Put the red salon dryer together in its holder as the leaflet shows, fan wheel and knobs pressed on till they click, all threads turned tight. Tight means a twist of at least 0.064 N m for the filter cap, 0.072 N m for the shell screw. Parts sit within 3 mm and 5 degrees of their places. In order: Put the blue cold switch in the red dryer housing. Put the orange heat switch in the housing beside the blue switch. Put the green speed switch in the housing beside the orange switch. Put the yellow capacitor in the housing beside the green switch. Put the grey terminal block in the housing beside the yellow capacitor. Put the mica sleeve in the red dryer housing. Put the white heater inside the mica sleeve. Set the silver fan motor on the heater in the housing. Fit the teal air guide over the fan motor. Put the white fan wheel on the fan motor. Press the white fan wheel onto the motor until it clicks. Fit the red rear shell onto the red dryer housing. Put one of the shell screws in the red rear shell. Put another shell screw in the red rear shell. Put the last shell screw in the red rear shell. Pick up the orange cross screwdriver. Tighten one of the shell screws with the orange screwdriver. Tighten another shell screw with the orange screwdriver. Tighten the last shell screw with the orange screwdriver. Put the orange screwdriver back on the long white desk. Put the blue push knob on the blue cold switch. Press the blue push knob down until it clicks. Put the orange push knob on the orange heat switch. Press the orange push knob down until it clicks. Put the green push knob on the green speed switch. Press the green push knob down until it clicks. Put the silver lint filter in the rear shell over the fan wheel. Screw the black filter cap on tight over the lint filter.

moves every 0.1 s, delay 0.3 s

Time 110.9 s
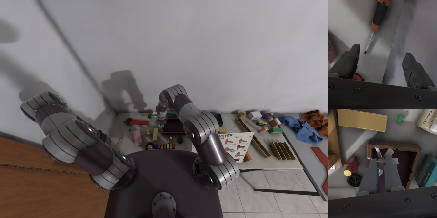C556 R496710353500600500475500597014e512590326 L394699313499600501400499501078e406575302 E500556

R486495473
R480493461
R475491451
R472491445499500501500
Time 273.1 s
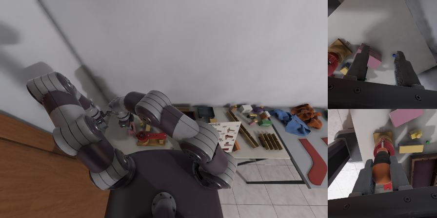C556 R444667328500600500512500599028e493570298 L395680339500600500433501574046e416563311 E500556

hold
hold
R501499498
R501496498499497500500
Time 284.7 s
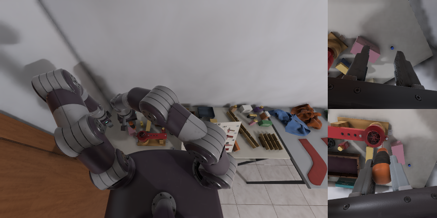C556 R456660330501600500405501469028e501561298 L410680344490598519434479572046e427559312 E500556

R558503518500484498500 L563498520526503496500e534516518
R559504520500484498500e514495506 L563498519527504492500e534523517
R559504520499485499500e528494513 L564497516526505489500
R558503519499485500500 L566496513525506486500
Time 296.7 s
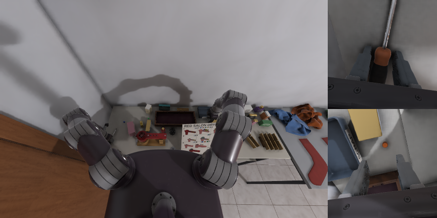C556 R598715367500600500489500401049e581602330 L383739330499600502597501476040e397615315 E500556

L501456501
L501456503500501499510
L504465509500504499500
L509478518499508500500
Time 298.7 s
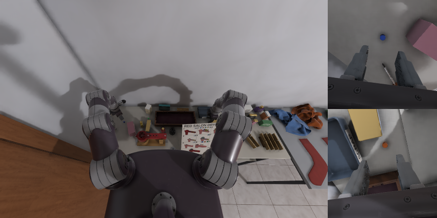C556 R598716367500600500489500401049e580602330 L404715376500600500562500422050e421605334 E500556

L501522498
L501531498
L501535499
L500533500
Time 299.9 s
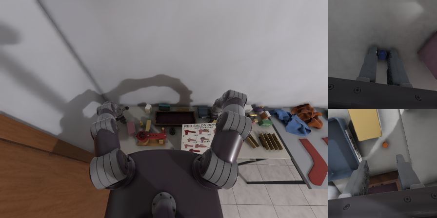C556 R598716367500600500489500401049e580602330 L405740376500600501562501422022e422630332 E500556

hold
hold
hold
hold
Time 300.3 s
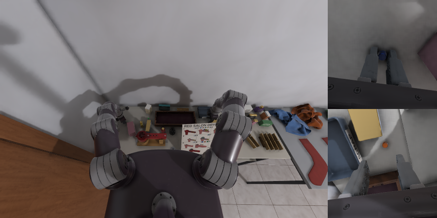C556 R598716367500600500489500401049e580602330 L405740376500600501562501422014e422630332 E500556

hold
L500493499
L500484499
L500470499
L501458499500500500500
L502452499
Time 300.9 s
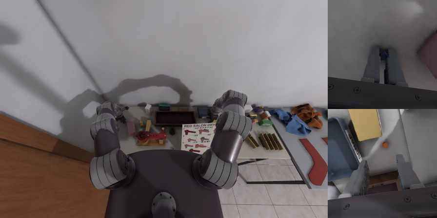C556 R598716367500600500489500401049e580602330 L405737376500600502562501422014e422626333 E500556

L506452497499501500500
L516462493499504500500
L527475489499507499500
L540482485499510499500
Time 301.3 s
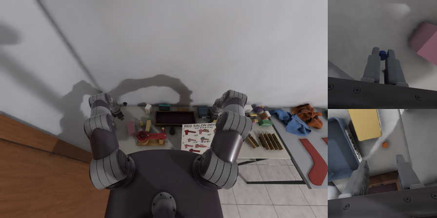C556 R598716367500600500489500401049e580602330 L407715375499600502561503421014e422605334 E500556

L551485480499512499500
L555486476499513499500
L556486472499514499500
L554488467499515499500
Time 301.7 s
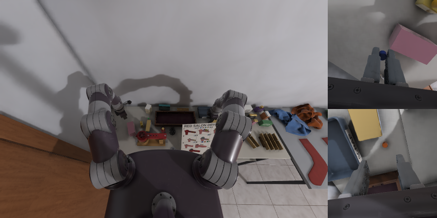C556 R598716367500600500489500401049e580602330 L423709369499600502550502413014e432591334 E500556

L552490464499515499500
R499499499 L550491461499515499500
L548492459499515499500
L544493458499514499500
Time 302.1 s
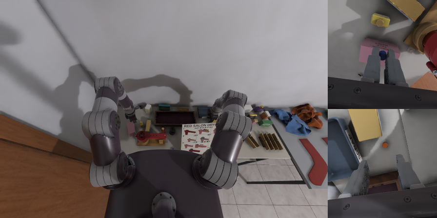C556 R597716367500600500489500401049e580602330 L446703355500600501529501404014e447581331 E500556

L540494460499513499500
L533495466499511499500
L525496472499509499500
L516497481499506499500
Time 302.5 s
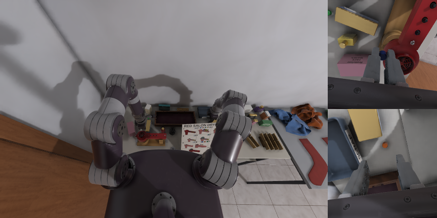C556 R597716367500600500489500401049e580602330 L466701337500600501508501400014e463575326 E500556

L509498489500503499500
L505499495
L501500498500501500500
hold
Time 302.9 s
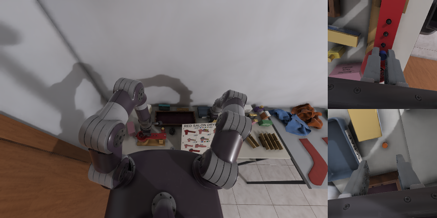C556 R597716367500600500489500401049e580602330 L473700329501600500499500400014e469574318 E500556

hold
L500501500
L501504501501500500500
L500506501
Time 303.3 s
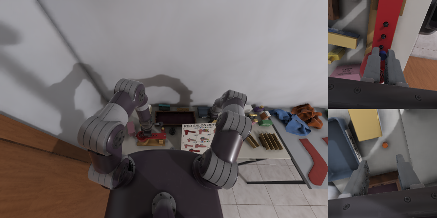C556 R597716367500600500489500401049e580602330 L474700328501600500498500400014e470574318 E500556

L500507501
L499508499
L499508499
L499506499
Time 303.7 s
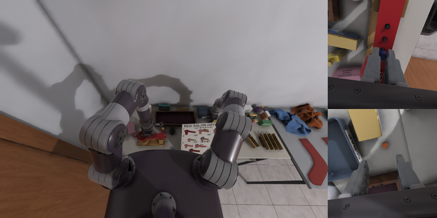C556 R597716367500600500489500401049e580602330 L475703329501600501498501400014e470577319 E500556

L499504499
L499503499
hold
hold
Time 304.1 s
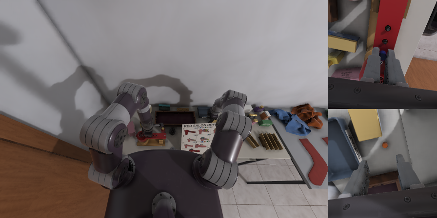C556 R597716367500600500489500401049e580602330 L475705329501600501498501400014e470579319 E500556

hold
L500498499
hold
L500499499
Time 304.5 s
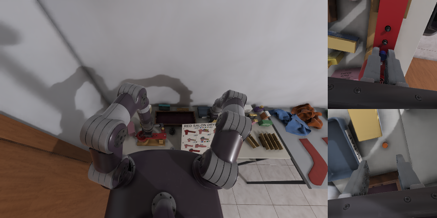C556 R597716367500600500489500401049e580602330 L475706329501600501498501400014e470580319 E500556

hold
L499499500
hold
L498499500
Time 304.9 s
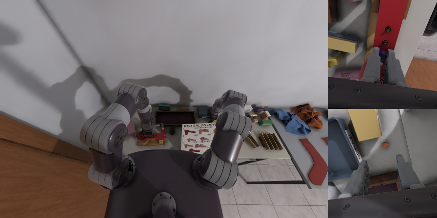C556 R597716367500600500489500401049e580602330 L475705329501600501498501400014e471580319 E500556

hold
L498500499
L498500499
L498499499
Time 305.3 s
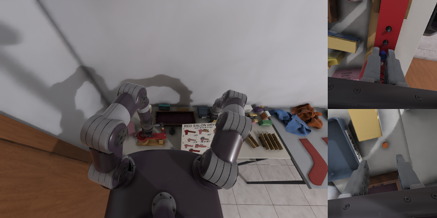C556 R597716367500600500489500401049e580602330 L475705330501600501498501400014e470580319 E500556

L498499498
L499500497
L500500497
hold
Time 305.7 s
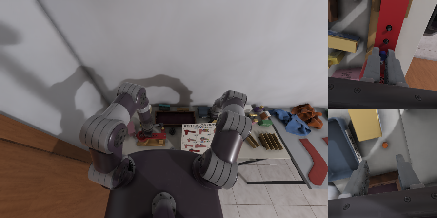C556 R597716367500600500489500401049e580602330 L474705329501600501498501400014e470580319 E500556

L500499498
hold
L500499499
hold
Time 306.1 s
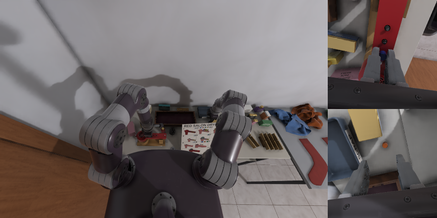C556 R597716367500600500489500401049e580602330 L474705329501600501498501400014e470580318 E500556

L500500500
L500500500
hold
L498500499
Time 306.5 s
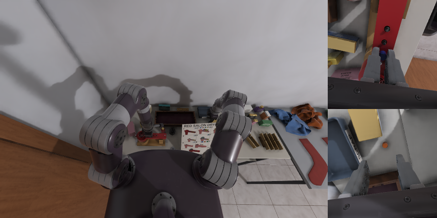C556 R597716367500600500489500401049e580602330 L475705329501600501498501400014e471580319 E500556

hold
L498500499
hold
L499500499
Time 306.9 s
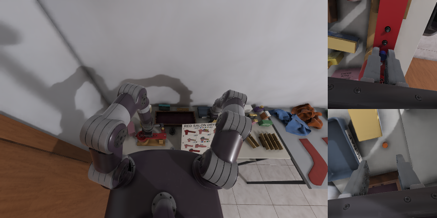C556 R597716367500600500489500401049e580602330 L475706329501600501498501400014e470580318 E500556

hold
hold
hold
hold
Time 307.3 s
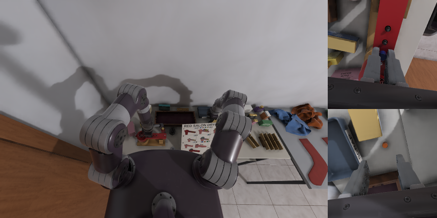C556 R597716367500600500489500401049e580602330 L475706329501600501498501400014e470580319 E500556

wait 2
L498500499
hold
L499499499
hold
L499500499
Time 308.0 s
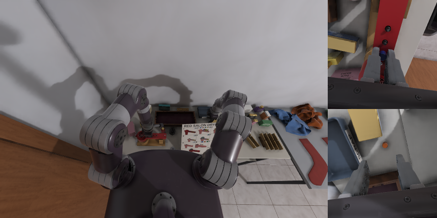C556 R597716367500600500489500401049e580602330 L474706329501600501498501400014e470580318 E500556

hold
L499500499500500500510
L499500499500500500506
hold
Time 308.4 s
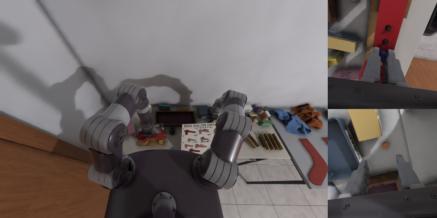C556 R597716367500600500489500401049e580602330 L474706329501600501498501400014e470580318 E500556

hold
L499498498
L499495498
L500493499
